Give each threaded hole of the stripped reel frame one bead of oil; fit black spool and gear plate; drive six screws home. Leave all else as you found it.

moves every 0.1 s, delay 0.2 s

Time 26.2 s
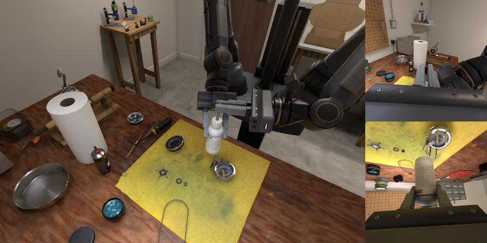C544 R523611345493559420600501492042e525528454 L521584349404509525525500597006e628534374

L509485500
L517485497
L524488495
L527492495
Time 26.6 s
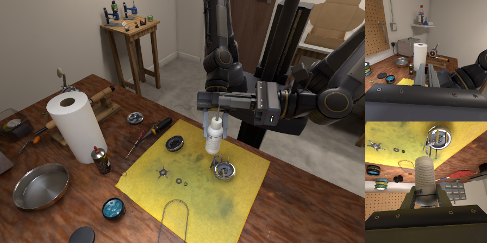C544 R522612346493559420600500492042e525528454 L523578349404509525525500597006e631533377

L518497496
L506499499
L500499501
hold
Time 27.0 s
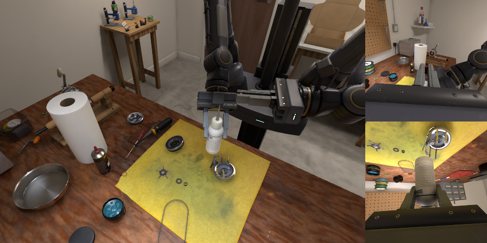C544 R523611346493559420600500492042e525528454 L532575347404509525525500597006e636531380

hold
hold
R498500500498496506509e486504500 L512493498499500499509
R496501499498492513500 L523488495499500498500
R496501498498490516500 L524493495498500492500
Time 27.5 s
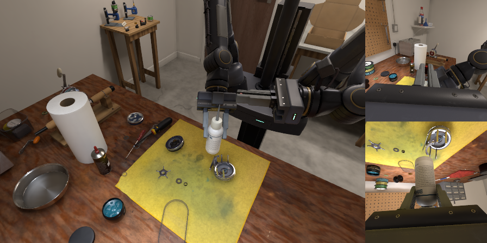C544 R523611345493559420600501493042e525528454 L532575347404509526526500597006e636531380

R497501497498490517500 L520502496498499484500
R496502497498491517500 L515508497497499480500
R496501498498491516500 L512512497496499479500
R496501498498491517509e489506496 L510515498496499478500
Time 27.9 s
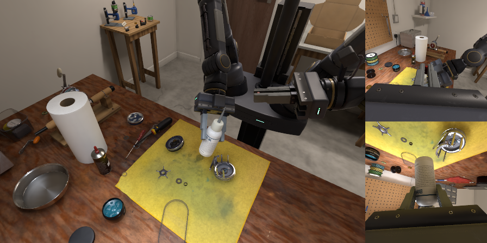C544 R520613344491555417597525507043e520530453 L541573344406525524524499597007e642529386

R495502498498491517500e490506495 L509515498496498478500
R496502498498491517500 L509515498496498478500
R497501498498492517500 L509516498495498478500
R496501498498492517500 L510516497495498478500
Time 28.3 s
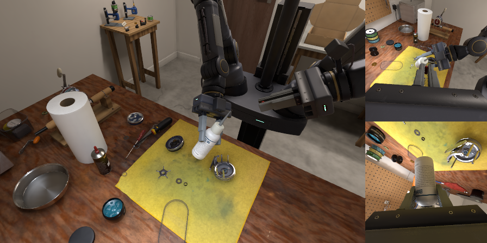C544 R519614343490550414586549518043e516532451 L546580342418554520522497598007e642528389

R496502498499492517500 L510515498495498478500
R496502498499493517500 L509516498496498478500
R496501497499493518500 L508517498496498479500
R496502497499494518500 L508518499495498479500
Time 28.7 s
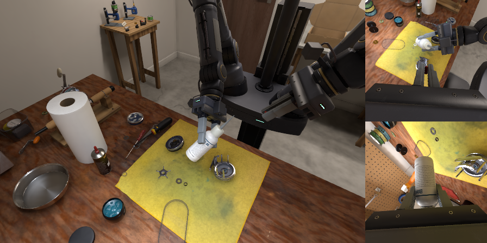C544 R517615341488545412568569526043e516533449 L550587341440579513518497598007e639527390

R496502498499494518500 L508520500495498480500
R496502498499494518500 L505524500496498481500
R496502498499494518500 L502529501496498482500
R496503498500494517500 L497533503497499487500
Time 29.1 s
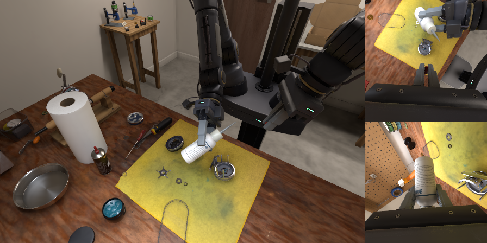C544 R515616340485541410544585531043e517534445 L553595340466594506514499599007e632527389

R496504498500494518500 L492536506498499492500
R496503497499494518500 L489537507
R496504498499495518500 L488534507
R497507498499495518500 L488535508
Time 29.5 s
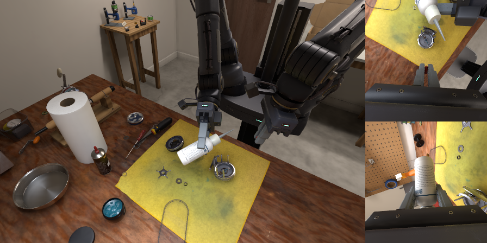C544 R513618338483536408517593533043e519535441 L550610341483599502512500599007e621529386

R498509498500494517500 L488532507
R497514498500495514500 L492520504
R497520499499496511500
R499524500499498506500e494517478
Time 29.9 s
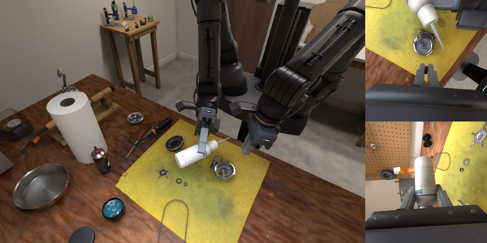C544 R512621337483531407489594533043e521537435 L545625344483599502512500599007e613531384

R500524501e494516481
R501514501e497510489
Re499504496
L501499502
